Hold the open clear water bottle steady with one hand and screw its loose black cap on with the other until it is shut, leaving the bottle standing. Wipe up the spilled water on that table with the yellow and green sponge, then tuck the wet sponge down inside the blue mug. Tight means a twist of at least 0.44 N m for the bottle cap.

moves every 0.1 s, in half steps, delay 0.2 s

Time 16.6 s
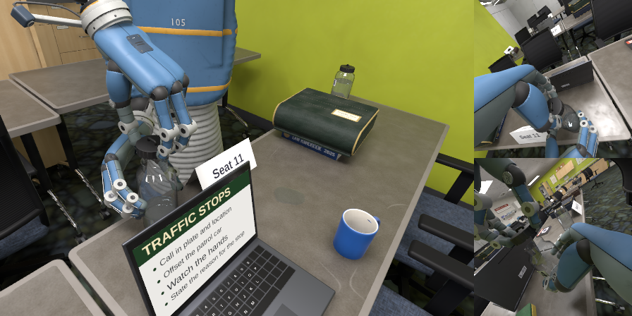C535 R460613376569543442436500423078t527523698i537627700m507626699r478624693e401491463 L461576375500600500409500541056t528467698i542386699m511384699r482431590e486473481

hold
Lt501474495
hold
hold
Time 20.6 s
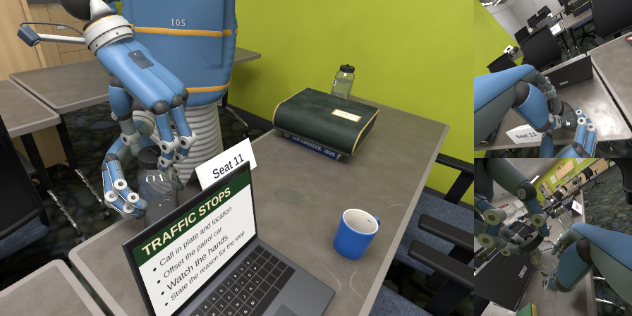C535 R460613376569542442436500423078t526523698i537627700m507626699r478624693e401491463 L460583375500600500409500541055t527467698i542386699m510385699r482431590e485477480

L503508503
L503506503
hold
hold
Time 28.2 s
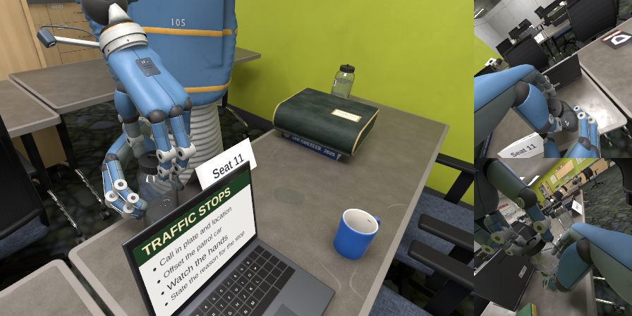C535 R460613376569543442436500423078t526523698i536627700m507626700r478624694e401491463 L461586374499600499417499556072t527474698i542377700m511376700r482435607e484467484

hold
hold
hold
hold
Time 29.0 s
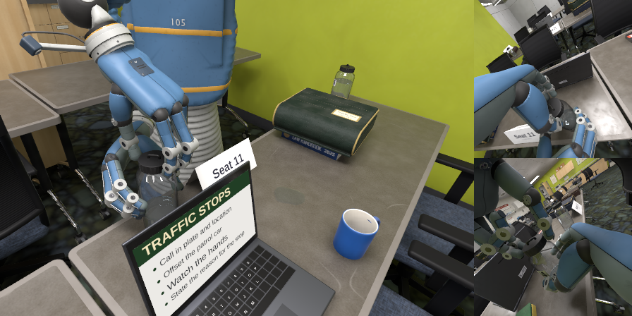C535 R460613376569543442436499423078t527523698i536627700m507626700r478624694e401491463 L461587375501600500409501541072t527474698i542377700m511376700r482435607e481478481

Lt500498500i500501500m500501500
Lt501488497i499501499m499503498r500500497
L502498504t502476494i499507498m499509496r500500495
L502496504500504500500t502472494i499512498m499513496r500500495
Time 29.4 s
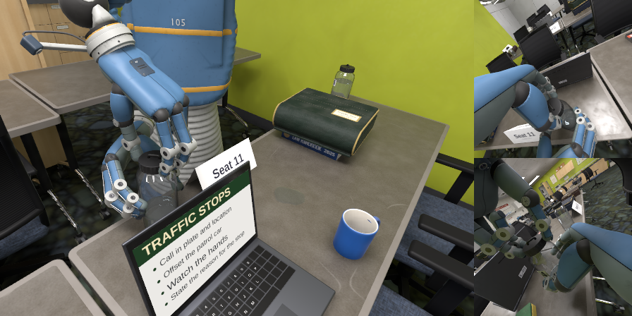C535 R460613376569543442436499423078t526523698i536627700m507626700r478624694e401491463 L461587375500600500409500541060t527469699i542384700m511382700r482435607e483478480

L503496503500520500500i499512498r500500495e528502494
L503494503500542500500t501472494i499515497m500516496r500500495
L505496504499572502500r500499495
L505494504500594503500r500499496e596422506
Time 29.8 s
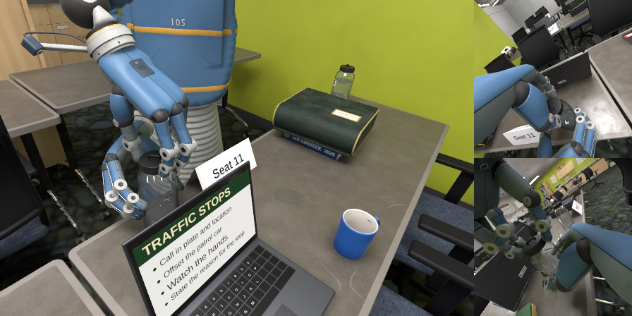C535 R460613376569543442436499423078t526523698i536627700m507626700r478624694e401491463 L460587375501600500411500546056t527465698i541384699m511383699r482435600e483478480

L502496507500612503500i499513498r500499496
L501496508500618503500r500499496
L501496508500618503500
L501496508500614503500t501471493i498513497r500498497
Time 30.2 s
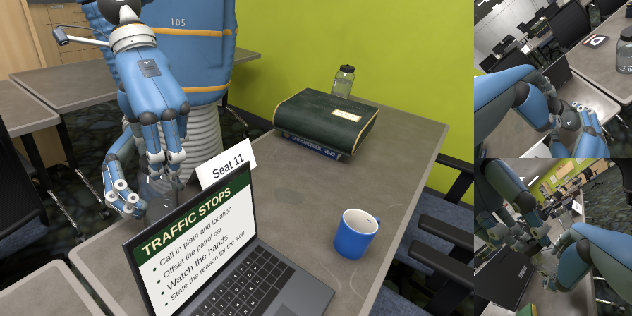C535 R460613376569543442436499423078t527523698i536627700m507626700r478624694e401491463 L461587375501600501444500583056t527466698i542385699m511383699r482434594e496465482

L501496508500604503500
L501496506500590503500
L501496506499576504500
L502496504499568504500e629590479
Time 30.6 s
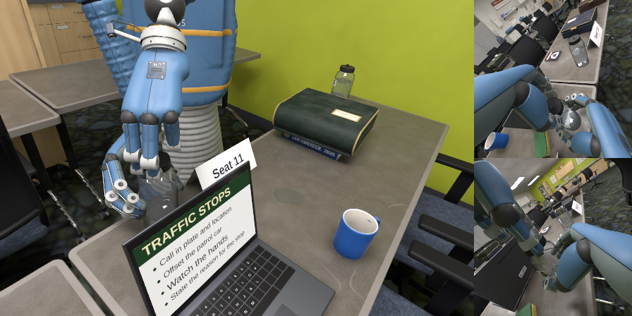C535 R460613376569543442436499423078t527523698i536627700m507626700r478624694e401491463 L460587376501600501501499600056t527466698i541385699m511383699r482432591e514458483

L502496504500566503500
L503496503500564503500
L503496503502564504500
L503496503502562504500
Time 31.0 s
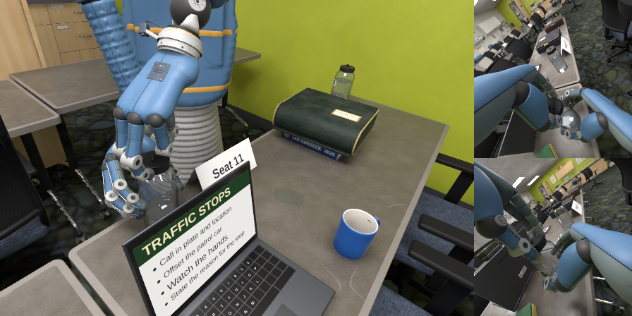C535 R460613376569543442436500423078t527523698i536627700m507626700r478624694e401491463 L460587376502600500539499592056t527466698i541385699m511383699r482432590e533466482

L503496503502564504500
L503496503499566504500
L503496503499568504500e508640478
L503496503500570503500
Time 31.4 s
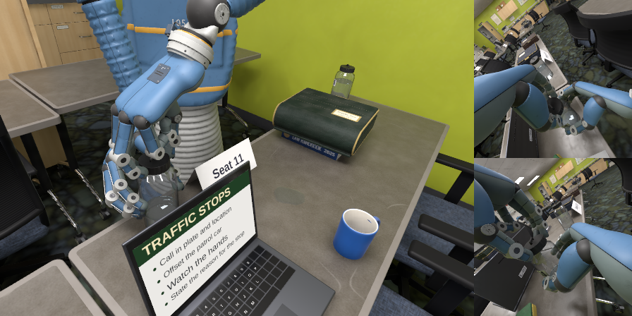C535 R460613376569543442436500424078t527523698i536627700m507626700r478624694e401491463 L461587376502600501568498574056t529466698i541385699m511384699r482432590e546482479

L502496504500572503500t496471493r500499499
L502496504502570501500
L498496506502564501500t492471493m500513496
L498496506502550501500
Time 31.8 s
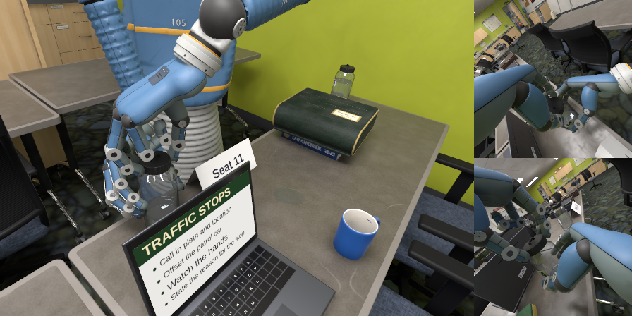C535 R461613376568543441435499424078t528522698i536627700m507626699r478624694e402491463 L461587376501600500590499545055t533466698i541384699m511385699r482431590e548499477

Rt498531494i500483498r499497500
L499496507t490472493i500515497
hold
Lt488472493i500516497
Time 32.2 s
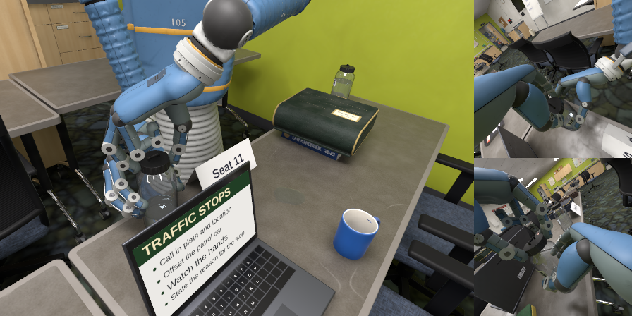C535 R460613376567543440434499425077t529522698i536624700m507626699r478622694e402491464 L461587376500600501597500522055t534465698i541383700m510385699r482431590e539506474

hold
R499496502t497525496i500489499m501492499 Lt494478496i499512498m501510497
Rt499510499i500496500m500497500r500499500 Lt496492498i500505499m500504499
Rt500499500i500501500m500501500r500501500 Lt500501500i500499500m500499500
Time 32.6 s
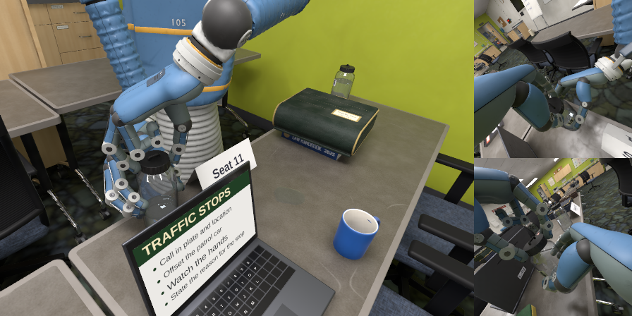C535 R460613376567543440434499425077t529522698i536624700m507626699r477622694e402491464 L461587376500600501597499522055t534465698i542383700m510385699r482431590e538506474

Rt500498500i500502500m500502500r500502500 Lt499502500i500498500m500498500
Rt500498500i500503500m500503500r500504500 L501496506500506500500t499503500i500497500m500497500
Rt500497500i500504500m500504500r500505500 Lt499504500i500496500m500496500
Rt499490500i500511500m500511500r500514500 Lt495512500i500490500m501489500r500503507
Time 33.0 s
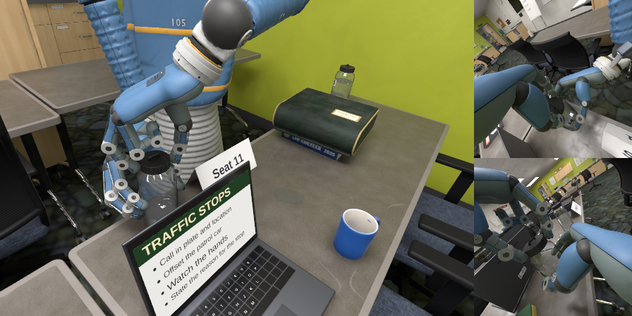C535 R460613376568543441435499424082t528519698i536626700m507628699r477624694e402491463 L461587376500600501598500521060t535468698i542381700m510383699r482431590e538506474

Rt499482499i500519500m500518500r500521500 Lt492515500i500490500m501488500r500502508
Rt499485500i501517500r501519500 Lt493510500r500502508
Rt499492500 L499496504t496503500r500501509
Lr500502508
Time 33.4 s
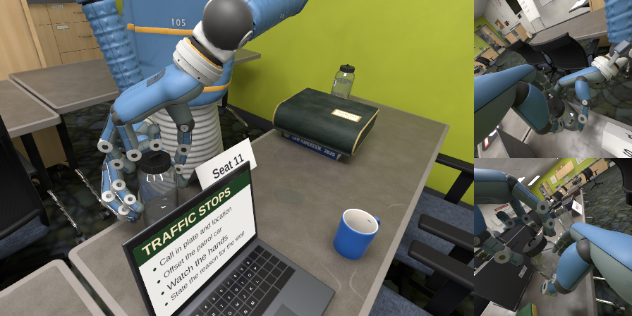C535 R460613376569543442436499423111t527506698i536642700m507643699r477642694e401491463 L461587376500600501598500519084t529481698i542371700m511371700r482433596e537507474

Lr500501506
hold
Lr500500501
L499494504r500500501
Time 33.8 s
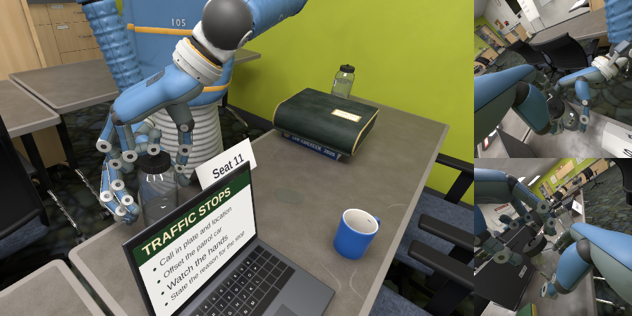C535 R461613376569543442436499423120t526501698i537647700m507647699r478649694e401491463 L461587376500600501598500519086t527481698i542370700m511369700r482435605e536507474

L499486504
L499474504
R496496505 L501454506500498500500
R494494508 L501436506499496502500
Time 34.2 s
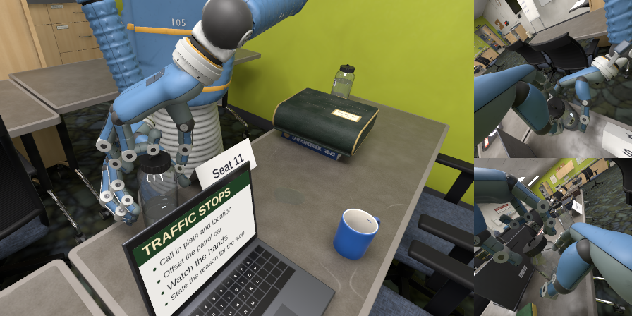C535 R461613376569543442436499423120t526501698i537647700m507647699r478649694e401491463 L461587376500600501598500519086t527481698i542370700m511369700r482435606e536507474

R482490516 L503422505499490502500
R468486526 L505416507499482504500e522468508
R447480542 L509418508499472507500e544468513
R430474557501498498500 L514426509500464510500
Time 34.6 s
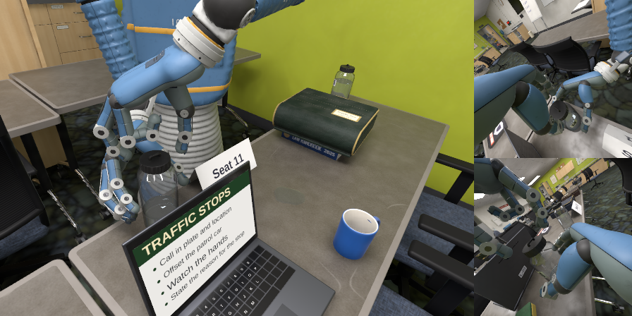C535 R459613377569543442436499423120t526501698i537647700m507647699r478649694e401490463 L461578376500600500598500522086t527481698i542370700m511369700r482435606e539502475

R420468566500498497500 L518440510498458512500
R417468569 L523452513497454513500
R425472560 L532466518499454514500
R439476549 L539476522499454514500
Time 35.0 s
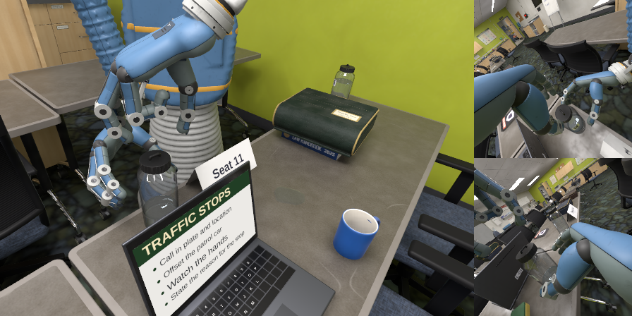C535 R449609385569543442436500423120t526501698i537647700m507647699r478649694e395485463 L463567376496600499591504540086t527481698i542370700m511369700r482435606e550494478

R461482532 L545484524499454514500e575466544
R479488519 L551492526499454514500e570464544
L552494527500452513500e559454545
L554496529500452513500e547446544
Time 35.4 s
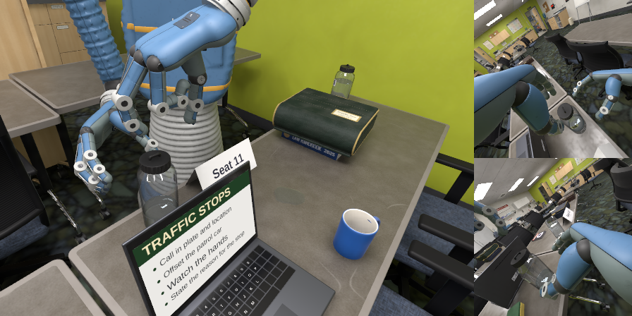C535 R440606393570542442436500423120t526501698i537647700m507647699r478649694e389480463 L469564379490599496577511563086t527481698i542370700m511369700r482435606e564486486

R497498503 L551496529500452513500e530428543
L550496531500454513500
L542496527500458510500
L537496525502464507500e463402524
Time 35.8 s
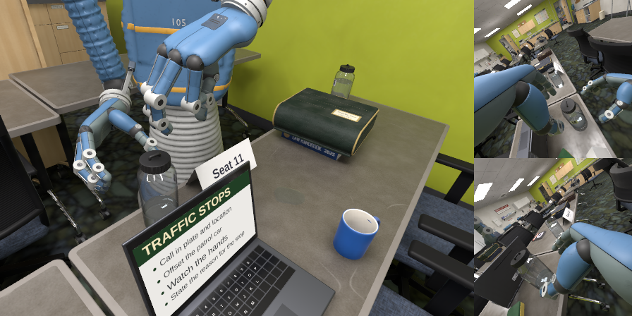C535 R439605393570542443437500423120t526501698i537647700m507647699r478649694e388480463 L477564382483598491556517581086t527481698i542370700m511369700r482435606e574475494

L531498523502468504500e450414516
L531500523503470503500
L529500521502472504500
L529500521502470504500e519506508
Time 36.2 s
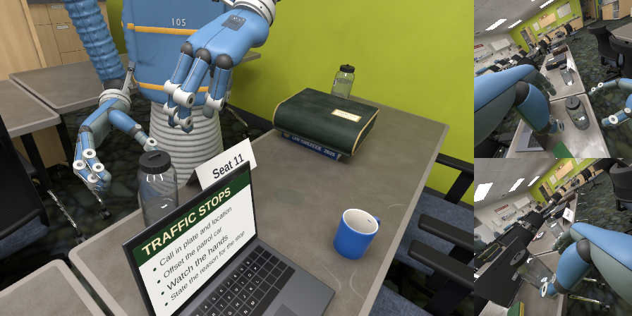C535 R439605393570542442437500423120t526501698i537647700m507647699r478649694e388480462 L484563385479597487538520590086t527481698i542370700m511369700r482435606e571457501

L532502521502468507500
L538504526501464508500
L542502527500458510500
L546500530500454510500
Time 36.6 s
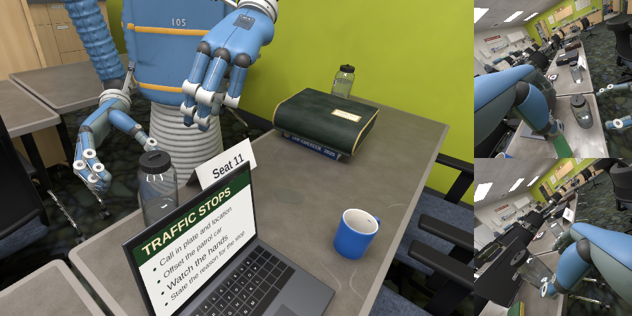C535 R440605393570542443437500423120t526501698i537647700m507647699r478649694e388480462 L489563388479596484521521595086t527481698i542370700m511369700r482435606e574455505

L547500528501452511500
L545502527501454511500
L542506524501454511500
L536514522501454511500
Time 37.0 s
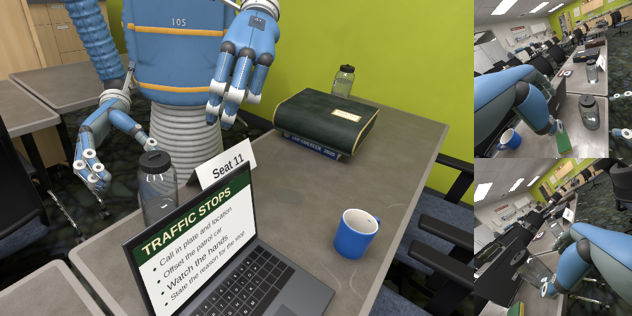C535 R439605393570542442437500423120t526501698i537647700m507647699r478649694e388480462 L496563391478595477495522597086t527481698i542370700m511369700r482435606e585463508

L530524520501452511500
L521534515501452511500
L511542512501452511500
L504550508502454510500
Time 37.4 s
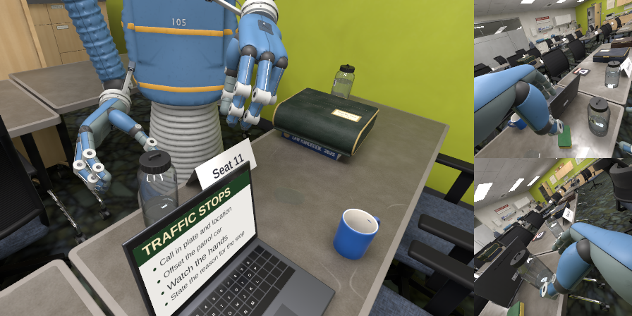C535 R439605393570542442437500423120t526501698i537647700m507647699r478649694e388480462 L503565394478593471469522593086t527481698i542370700m511369700r482435606e588467509

L499554507502454510500
L496558507502452510500
L496560507501452511500
L496560507500450510500e438550437
